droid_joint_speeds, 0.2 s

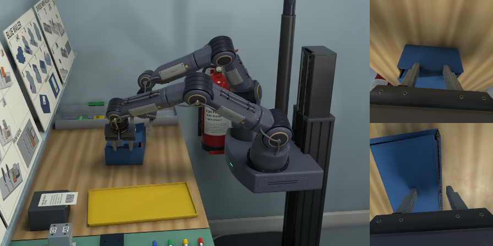R joints -59 63 -71 91 -137 -56 80, 530 -94 877, 17 -2 -98, -98 11 -17, 63. L joints -2 58 15 61 -3 64 -84, 600 19 863, -6 -50 -86, 99 -11 0, 50. Torso joints 438. Base. Camera 585 1734 1641, -12 -92 -37, -99 13 0

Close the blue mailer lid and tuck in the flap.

[0.14, 0.04, 0.06, -0.16, -0.06, -0.34, 0.05, 0.43, 0.00, 0.00, 0.00, 0.00, 0.00, 0.00, 0.00, 0.54, 0.000, 0.000, 0.000, 0.00]
